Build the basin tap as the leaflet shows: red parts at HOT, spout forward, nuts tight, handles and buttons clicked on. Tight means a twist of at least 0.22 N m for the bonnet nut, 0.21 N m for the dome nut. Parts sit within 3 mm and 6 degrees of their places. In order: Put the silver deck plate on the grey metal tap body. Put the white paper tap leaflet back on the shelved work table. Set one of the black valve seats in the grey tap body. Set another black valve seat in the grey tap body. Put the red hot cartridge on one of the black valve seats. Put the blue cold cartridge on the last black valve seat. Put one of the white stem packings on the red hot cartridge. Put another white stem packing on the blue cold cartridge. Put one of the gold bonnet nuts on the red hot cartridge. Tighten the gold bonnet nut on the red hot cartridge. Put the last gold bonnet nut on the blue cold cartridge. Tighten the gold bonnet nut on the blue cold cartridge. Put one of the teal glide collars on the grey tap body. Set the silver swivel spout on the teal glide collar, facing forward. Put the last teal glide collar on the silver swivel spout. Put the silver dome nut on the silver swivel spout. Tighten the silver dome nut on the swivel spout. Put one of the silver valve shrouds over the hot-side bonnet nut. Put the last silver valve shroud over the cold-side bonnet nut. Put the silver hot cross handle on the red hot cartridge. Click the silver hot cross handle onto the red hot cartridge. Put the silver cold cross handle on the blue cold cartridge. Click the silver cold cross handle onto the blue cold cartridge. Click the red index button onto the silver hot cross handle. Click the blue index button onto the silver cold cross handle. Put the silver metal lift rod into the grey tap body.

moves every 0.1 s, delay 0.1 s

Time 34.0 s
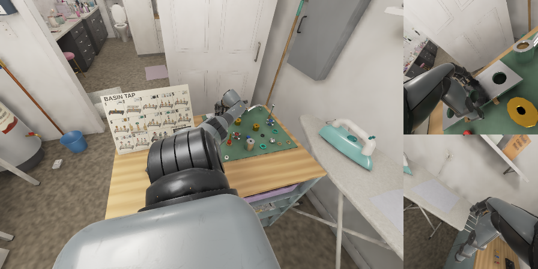C545 R643562209501600500598499522096t517487622i529606623m506607625r482607621e571537128 L531657454499600503524503403076t517500624i528409625m506407625r483407621e506593345 E578546

Lt500499500i500498500m500505500r500505500
Lt500501500m500505500r500505500
Lt500493501i500505500m500501500
Lt500484501i499509501m500502500r500501500
Lt500476500i499512501m500503500r500502500
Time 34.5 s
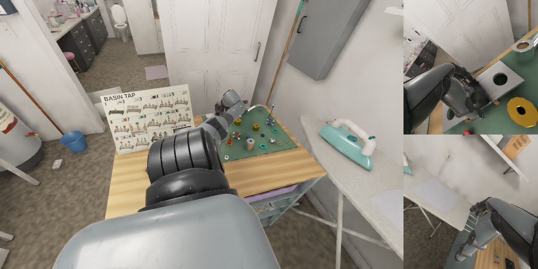C545 R643562209501600500598499522096t517487622i529606623m506607625r482607621e571537128 L531657454499600503523503403072t518499624i528410625m506411625r484412621e506593345 E578546

Lt500479499i499510500m500505499
L500497500
L500494500m500506499
L500489500t501481500
L500486500r500503500
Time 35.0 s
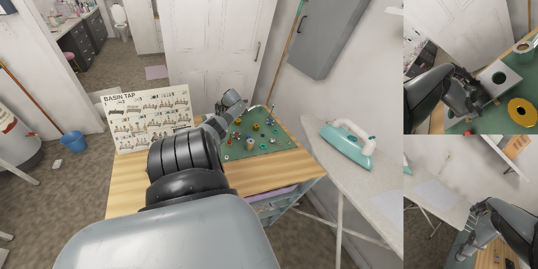C545 R643562209501600500598499522096t517487622i529606623m506607625r482607621e571537128 L531656453499600503524503403070t517496624i527410625m506410625r484412621e506593345 E578546

L499487500
L500491500
L500495500
hold
hold
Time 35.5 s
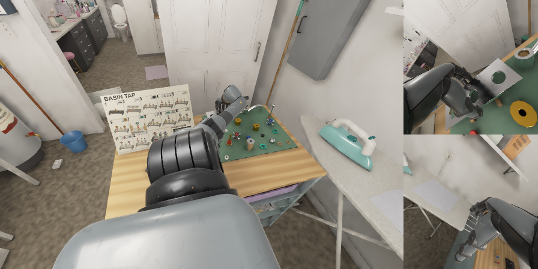C545 R643562209501600500598499522096t517487622i529606623m506607625r482607621e571537128 L531651454499600503524503403070t516496624i527410625m506410625r484414621e504594345 E578546

hold
R500498499 L500498499
R500493499e500494500 L500493499e498495500
R500487500e500486500 L500486500e499487500
R499480500e500481500 L499478500t503481500i499511500r500501500e499482500
R499475499e501480501 L499474499e498481500
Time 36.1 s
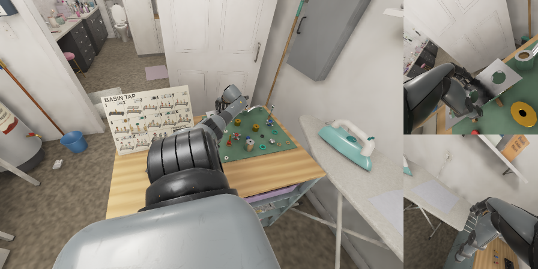C545 R643561209501600500598499522096t517487622i529606623m506607625r482607621e571537128 L531650454499600503524503403070t516496624i527410625m506410625r484415621e503594345 E578546

R499477499e501480500 L500476499e498480500
R500480499e500480500 L500479500e500479500
R500481499e500480500 L500480500e500480500
R500481500e500481500 L500480500e500481500
R500482500e500481500 L500481500e500481499
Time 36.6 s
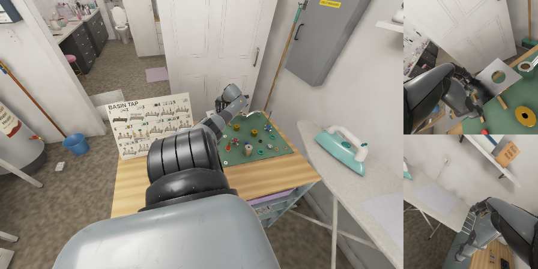C545 R643560209501600500598499522096t517487622i529606623m506607625r482607621e571537128 L531649453499600503524503403070t518496624i528410625m506410625r484415621e503594345 E578546

R500481499e500481500 L500481499e500481499
R500479499e500480500 L500479499e499481499
R500480499e500480500 L500479500e500480500
R500481499e500481500 L500480500e500481500
R500482500e500482500 L500481500e500482500
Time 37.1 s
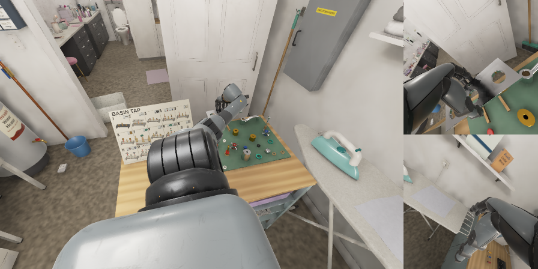C545 R643560209501600500598499522096t517487622i529606623m506607625r482607621e571537128 L531649453499600503524503403070t518496624i528410625m506410625r484415621e502594345 E578546

R500483500e500483500 L500483500e500482499
R499488500e499484499 L500487500e502482499
Re499489499 L500493499e502487499
R500499499
hold
